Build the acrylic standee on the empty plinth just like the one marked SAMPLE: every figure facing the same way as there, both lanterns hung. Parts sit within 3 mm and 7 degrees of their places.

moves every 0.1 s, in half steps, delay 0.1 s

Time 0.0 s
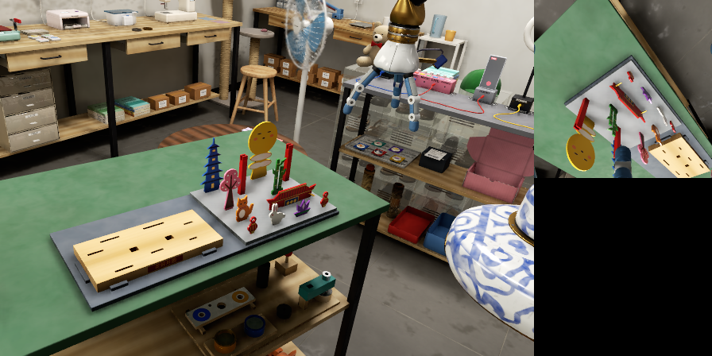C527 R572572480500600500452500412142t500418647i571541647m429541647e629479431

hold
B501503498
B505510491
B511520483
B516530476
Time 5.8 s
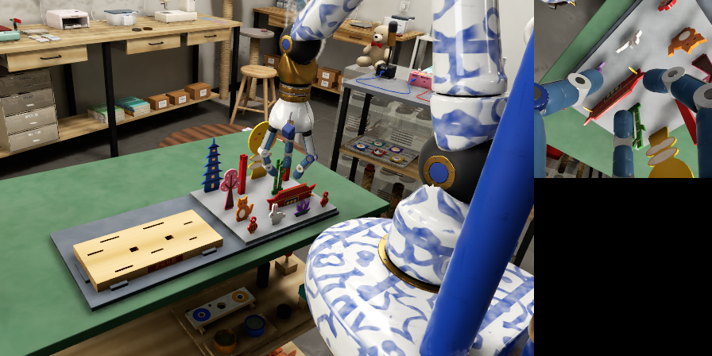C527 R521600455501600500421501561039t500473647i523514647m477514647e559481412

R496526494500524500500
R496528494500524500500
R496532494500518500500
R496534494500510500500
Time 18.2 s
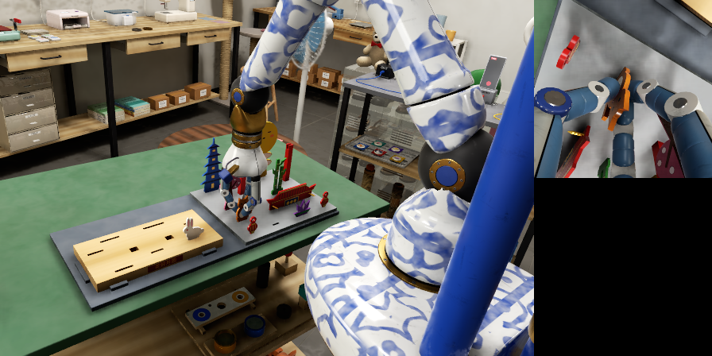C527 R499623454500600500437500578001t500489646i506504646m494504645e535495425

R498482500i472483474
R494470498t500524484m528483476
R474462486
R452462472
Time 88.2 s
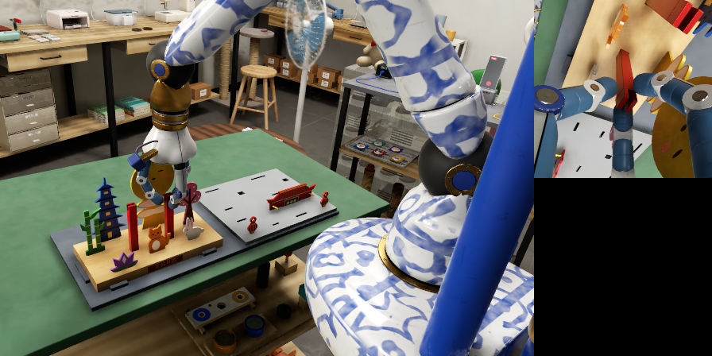C527 R466606428497600504440495580021t500484645i518510646m483510646e528493405

Ri500500501
R500490500t500500501i499500500m501499499
R500470500t500505499i495498498m505497498
R508456506t500501500i498499500m501499500
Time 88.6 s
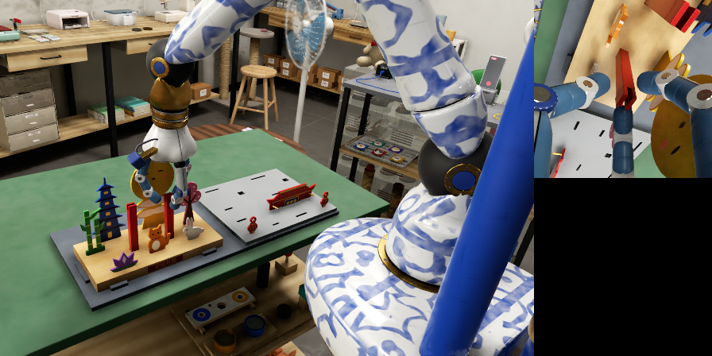C527 R466604428497600504440495580026t500480647i519511647m482510646e529492405

R524456518t500499500
R544468534m498501501
R564488552498498498500
R578504563
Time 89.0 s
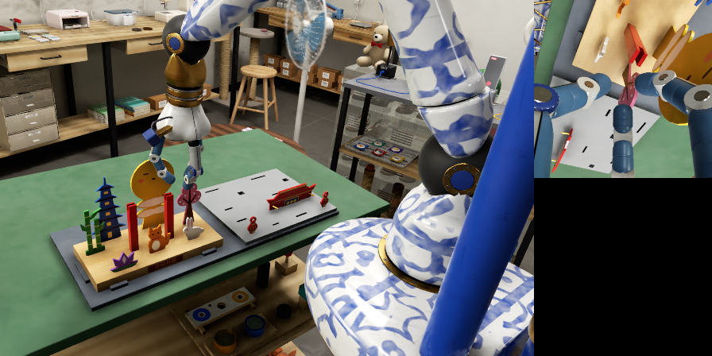C527 R473596433496600504440495580024t500480646i517510647m483510646e536488405

R582512567498498498500
R582518565498498496500
R582522565
R584522565498500498500
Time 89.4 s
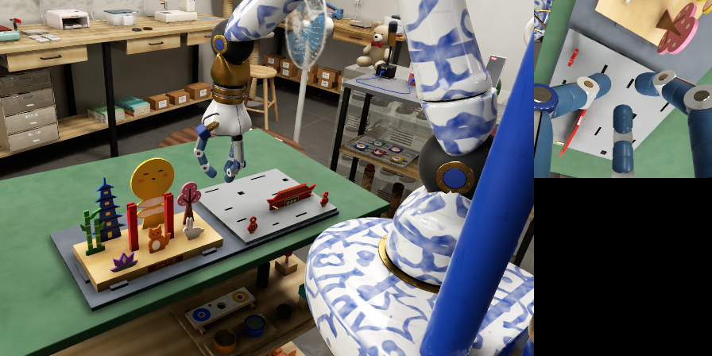C527 R492599448498600502439497579024t500480646i517510647m482510646e543485410

R582522565498498498500
R582526565
R582530563498498498500
R580532563
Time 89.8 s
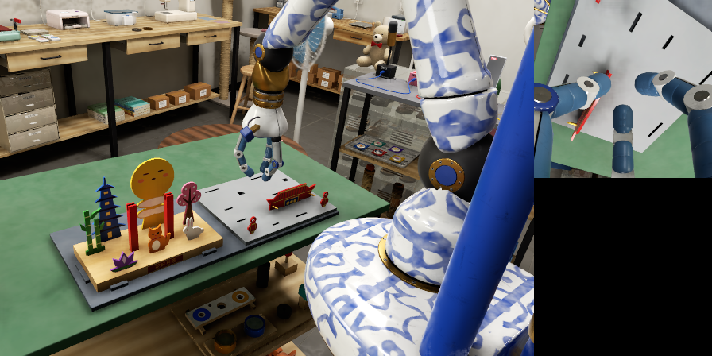C527 R510605462499600501438498578024t500480646i517510647m482510646e548485417

R578536561500500496500
R566538552500500496500
R544538534
R522528518
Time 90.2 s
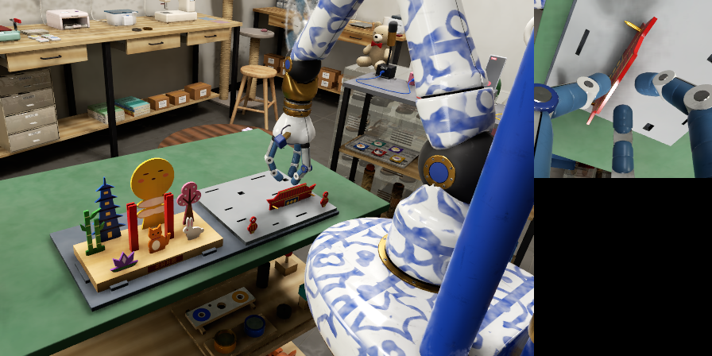C527 R525613474500600499437501578025t500480646i517510647m482510646e550489427

R508512506
hold
R500500500
hold
R500506500
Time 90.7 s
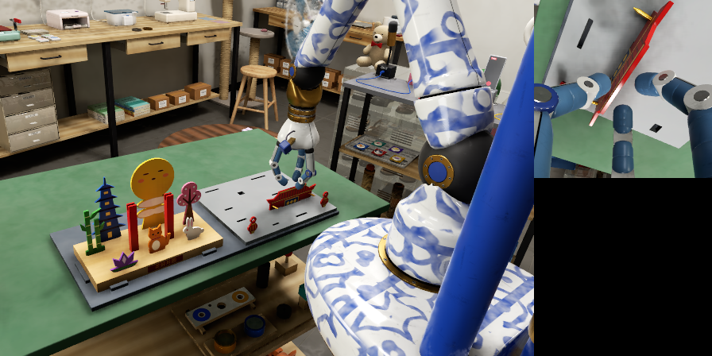C527 R527616476500600500437500578025t500480646i517510647m482510646e550490430

R498518500
R498526500
R498528500500498502500
R500522500
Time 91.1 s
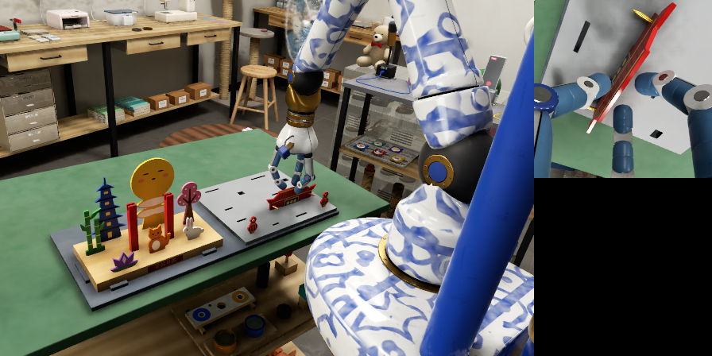C527 R527619476501600500437501578025t500480646i517510647m482510646e548492432

hold
hold
Rt500502500i498499500m501499500
Rt500505500i496498500m504498500
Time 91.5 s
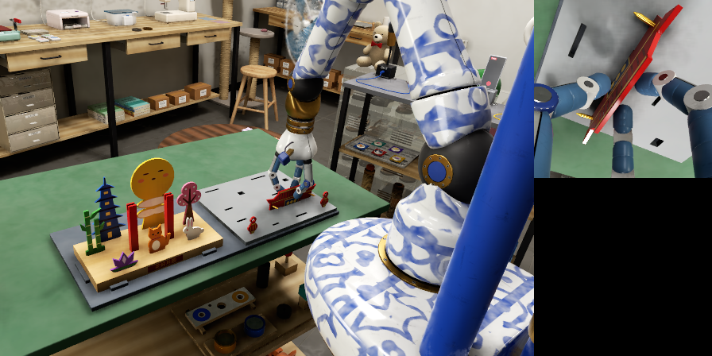C527 R527622476500600500437500577024t500480646i517510647m482510646e548494434

Ri495497500
Rt500505500i495497500m504498500
Rt500505500i495497500m504498500
Rt500505500i495497500m504498500
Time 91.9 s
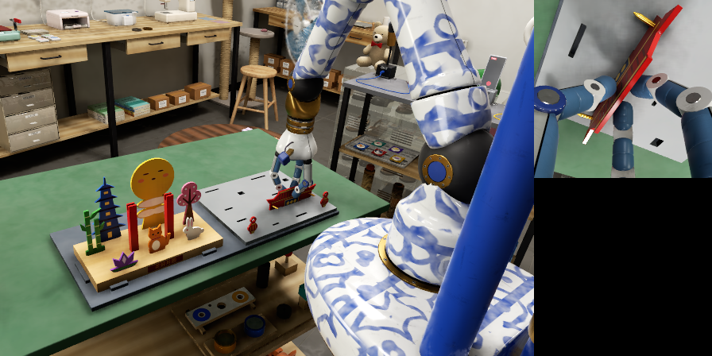C527 R527622476500600500437500577014t500486647i512507647m486508646e548493434

Rt500505500i495497500m504498500
Rt500499500i495497499m504497500
Rt500499500i494496499m504497500
Rt500506497i493495495m506496496
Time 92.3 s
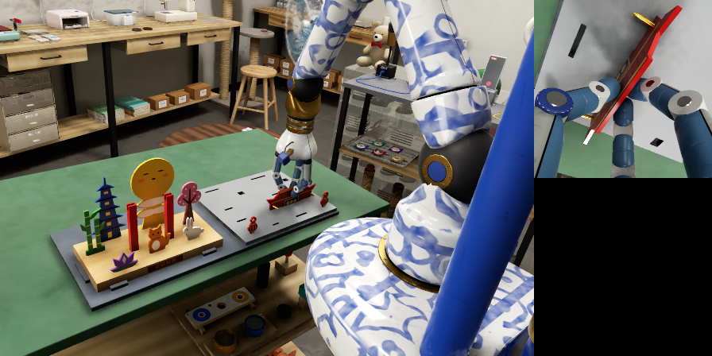C527 R527622476500600500437500577007t500487647i508505647m490506647e548493434

Rt500520489i479487483m520488484
Rt500531480i468481468m531482470
R500498500t500533476i465479462m534480465
R500484500i466479463
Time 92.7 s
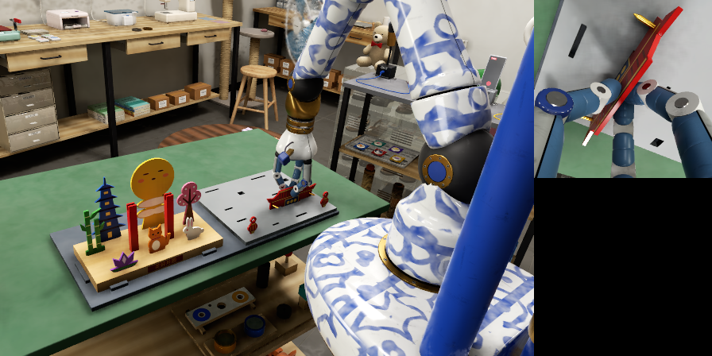C527 R527622476500600500437500577000t500490646i504504645m494504644e548493434

R496466498
R478450486
R456442470
R440442454
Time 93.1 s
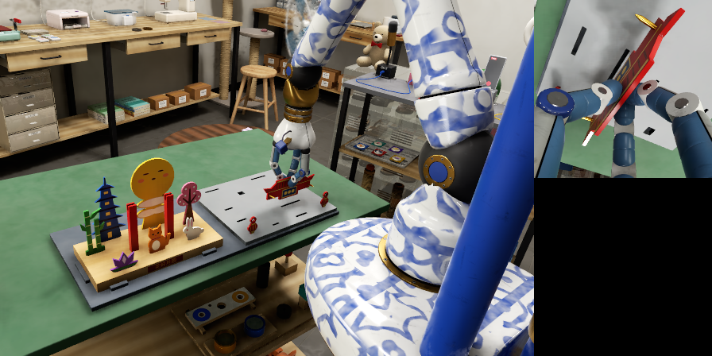C527 R523614473499600500437500577000t500491646i504505645m494505644e549490430

R430448445
R426456439
R424462437
R424466435
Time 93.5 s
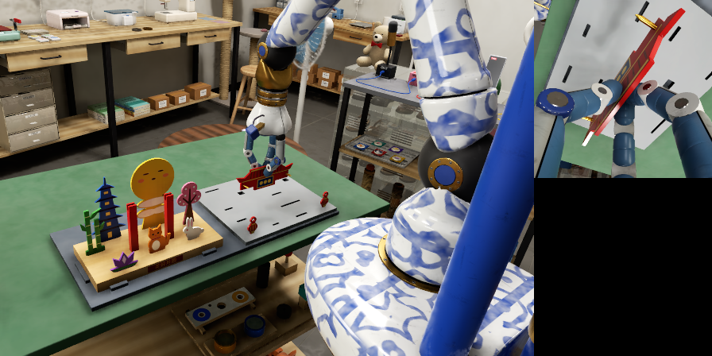C527 R508603461500600500437500577000t500491646i504505645m494505644e548486418

R424468433
R424470433
R422472433
R422474435
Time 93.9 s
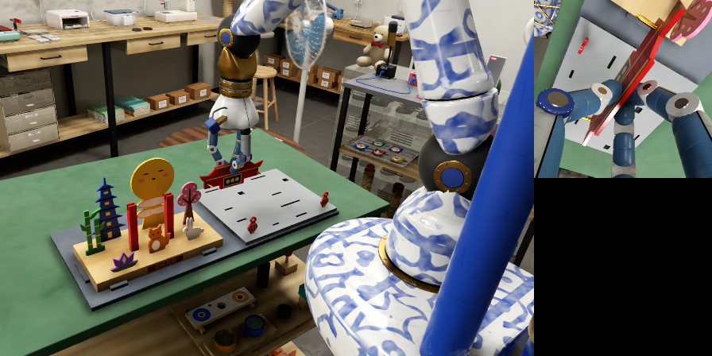C527 R491596446500600500437500577000t500491646i504505645m494505644e545485411

R420476435
R418478435
R416480437
R420486447
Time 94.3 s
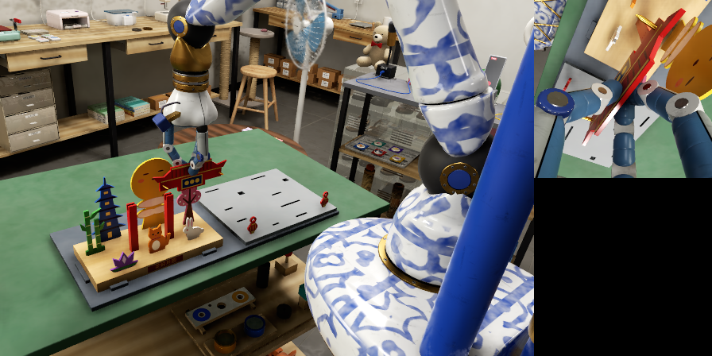C527 R473591432500600500437500577000t500491646i504505645m494505644e539487407

R424494457
R446506472
R472516488
R492514498
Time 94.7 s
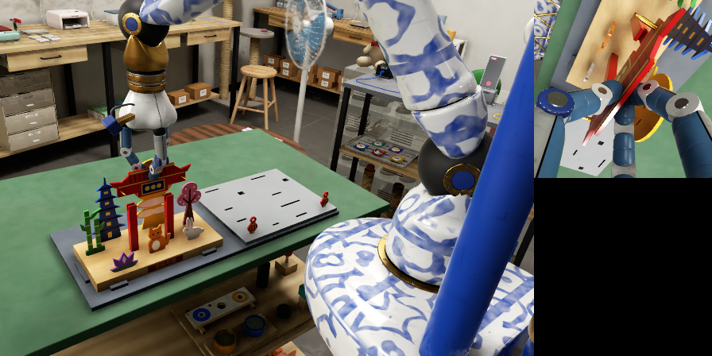C527 R459590424500600500437500578000t500491646i504505645m494505644e529492405

hold
hold
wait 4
R500500498
R500504498
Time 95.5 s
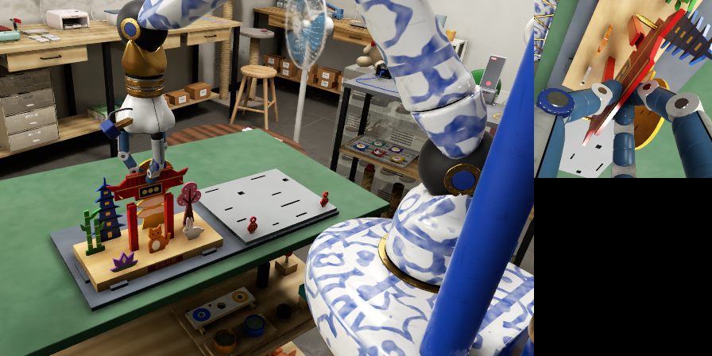C527 R458592424500600500437500577000t500491646i504505645m494505644e528493405

R500510500
R502512500
R502510500
R500510500
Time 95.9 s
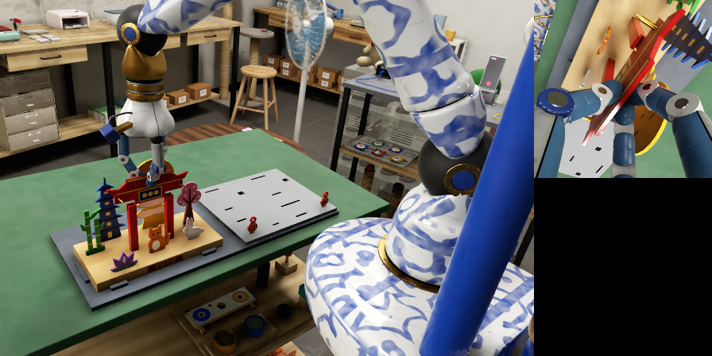C527 R458594423500600500437500577000t500491646i504505645m494505644e527493405

R500510500
R500510500
R500510500
R500510500
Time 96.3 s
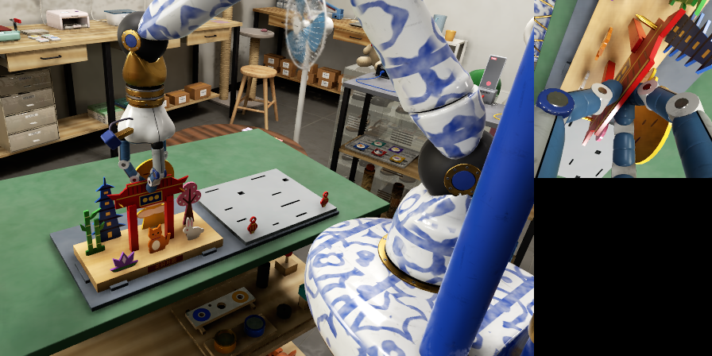C527 R458596423500600500437500577000t500491646i504505645m494505644e526494406

R500510500
R500508500
hold
hold
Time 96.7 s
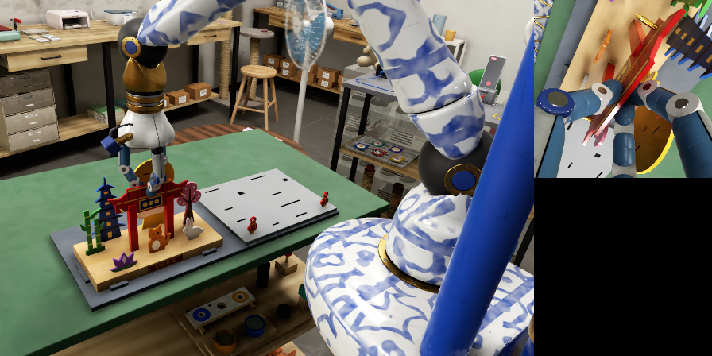C527 R458598423500600500437500577000t500491646i504505645m494505644e526495406

R502500500
hold
Rt500518489i479486483m520487484
Rt500502499i498498499m502499499
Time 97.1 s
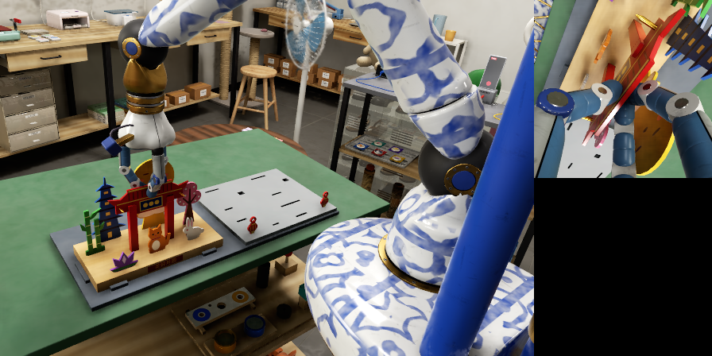C527 R458598423499600500437500577000t500491646i504505645m494505644e526495406

Rt500499500i501500500m499500500
Rt500499500i501501500m499501500
Rt500499499i501501499m499500499
Rt500498499i502501499m498501499
Rm499500499
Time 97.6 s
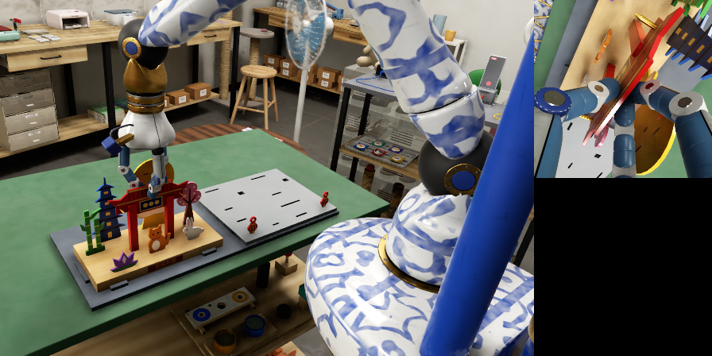C527 R458598423500600500437500577005t500488646i506506646m492506645e526495406

Ri501500500
R500490500t500495500i507503501m496502501
R500472500t500489501i512506501m489505502
R506458504i513506501m488506502
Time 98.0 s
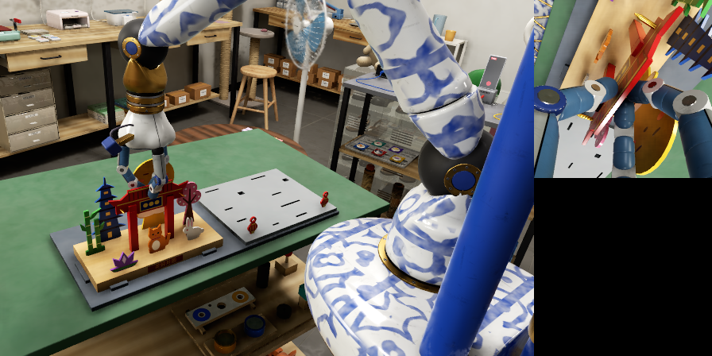C527 R458598423500600500437500577009t500486645i509507645m491507644e526494406

R518454510502498500500t500493501
R538464518502498502500
R564488526504498504500
R582510529506498504500t500499500
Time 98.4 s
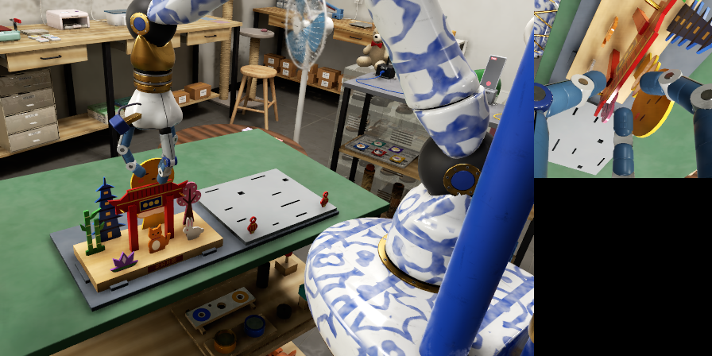C527 R463589425499600501436499577033t500475647i521513646m479512646e533490405

R588526529506498504500m499500500
R588536527506496504500
R586544525506496504500
R584548525506496504500
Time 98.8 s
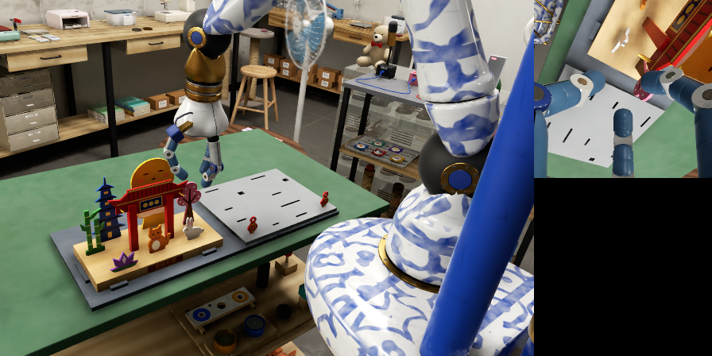C527 R481594432494600505434492575035t500474647i521513646m478513646e545483404

R582554525506496504500
R578560523506498504500
R572564519506498504500
R556560516506498502500
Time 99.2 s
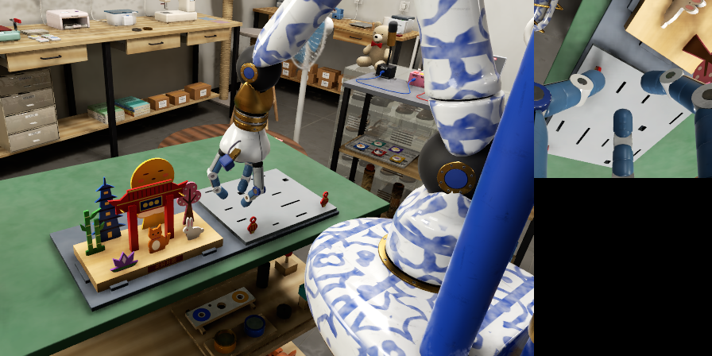C527 R499607437490599509433486573035t500474647i521513646m478513646e549482406

R538550510
R518532506
R508514502500500500500
hold
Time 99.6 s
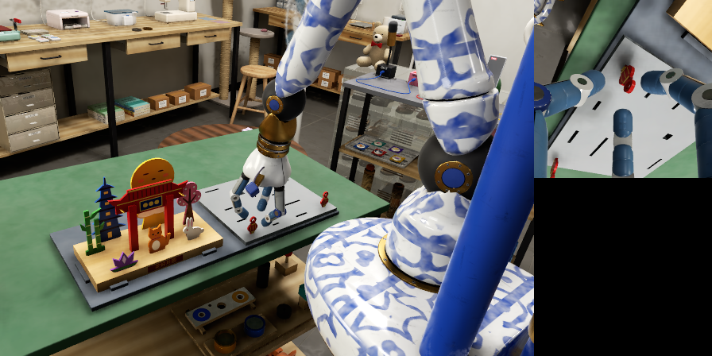C527 R508618440489599512432484572035t500474647i521513646m478513646e545484410

hold
hold
R498516500
R496534498
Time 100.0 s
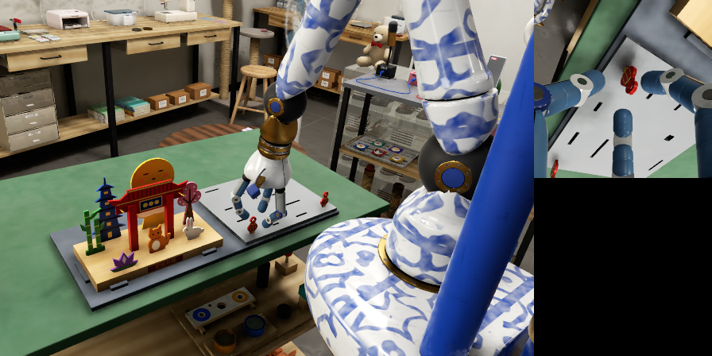C527 R508618440489599512432484572035t500474647i521513646m478513646e545485411

R496540500
R500536500500502500500
R500520500
R500506500
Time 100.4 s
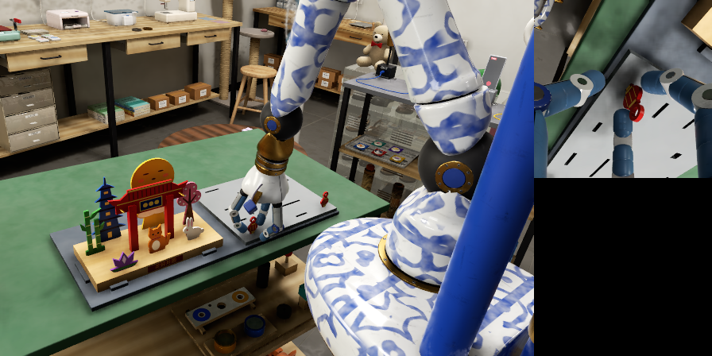C527 R508627440490599511433485572035t500474647i521513646m478513646e538489414

hold
Rt500503500i499498500m502499500
Rt500505500i497497500m504498500
Rt500505500
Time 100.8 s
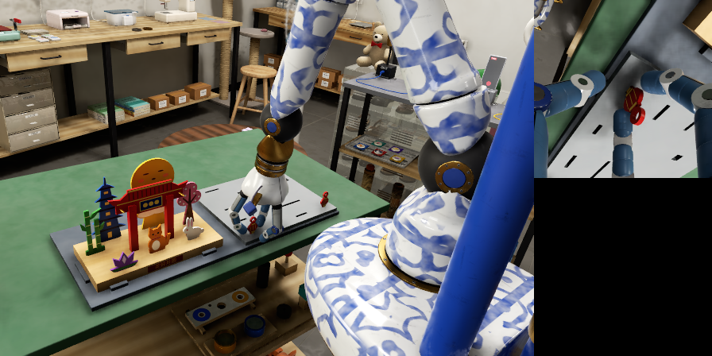C527 R508627440489599512433484572033t500476647i521512646m479512646e537489414

Rt500505500i496498500m504498500
Rt500505500i496498500m504498500
Rt500505500i500501500m499500500
Rt500505500m499501500
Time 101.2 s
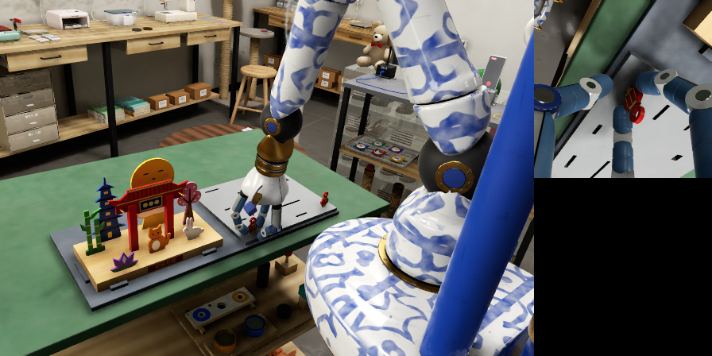C527 R508627440489599512433484572024t500482647i519510647m481510647e537489414

Rt500505500
Rt500505500
Rt500505500
Rt500505500
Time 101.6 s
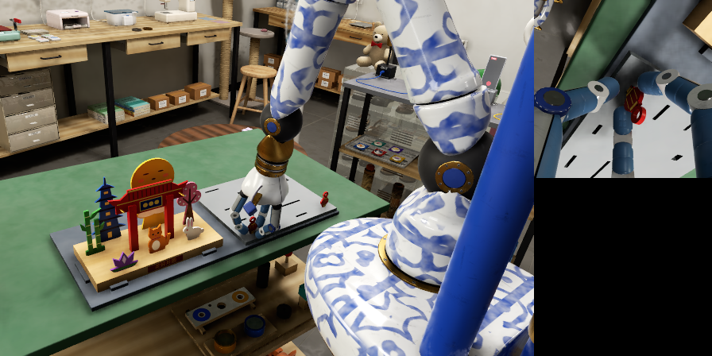C527 R508627440489599512433484572022t500488647i519511647m480511647e537489414

Rt500505500
Rt500505500
Rt500502498i496497498m505497498
Rt500501498
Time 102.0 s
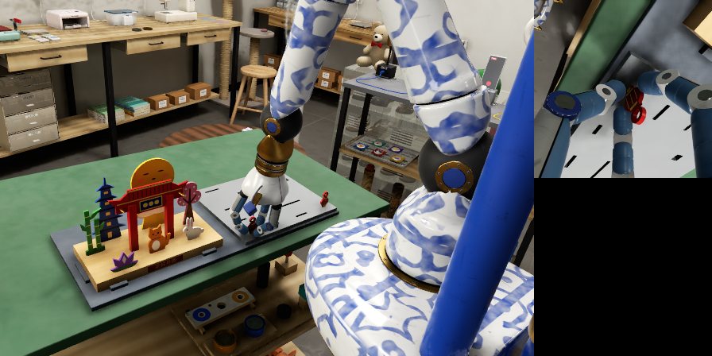C527 R508627440489599512433484572018t500494647i519511647m480511647e537489414

Rt500502498i494497498m506497498
Ri495498499
Rt500501500
hold
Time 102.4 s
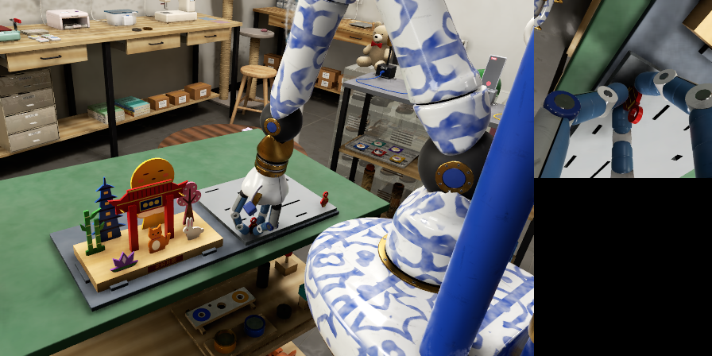C527 R508627440489599512433484572014t500496645i518509646m482509646e537489414

hold
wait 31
R498500502
R498496504
R498484504
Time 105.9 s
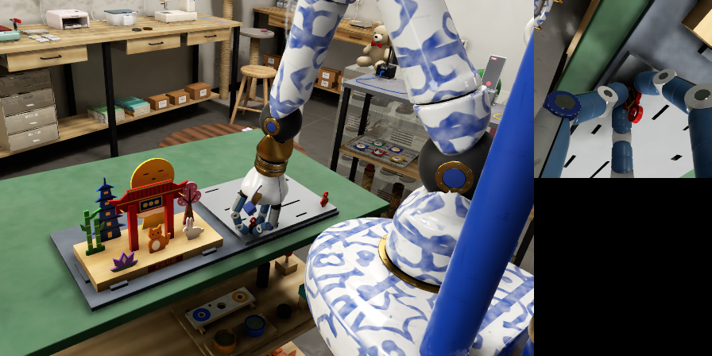C527 R507627440489599512433484572014t500496645i518509646m482509646e537490415

R496470498
R484456486500496500500
R468446472500490502500
R450448460500486502500
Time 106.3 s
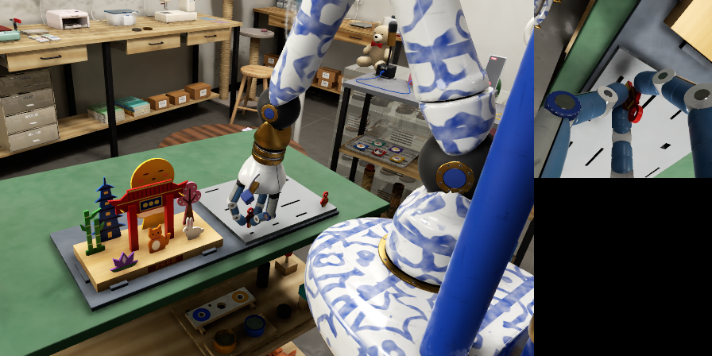C527 R505619438489599512431484571014t500496645i518509646m482509646e541486411

R436456454502484502500
R426464453502482502500
R424470455502482502500
R424476463502484502500
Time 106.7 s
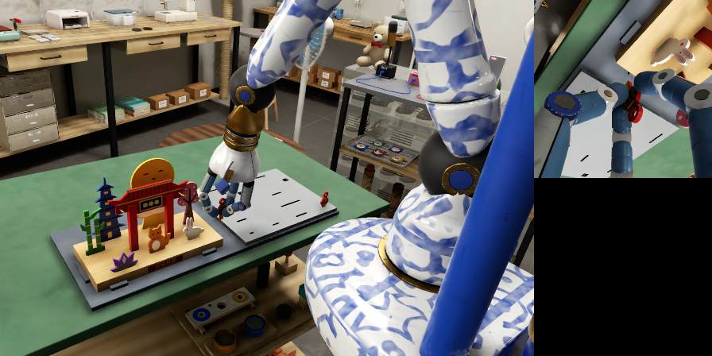C527 R490610428486598512423482561014t500496645i518509646m482509646e544483403

R428482475500486502500
R446492492500492502500
R470500506
R486500508
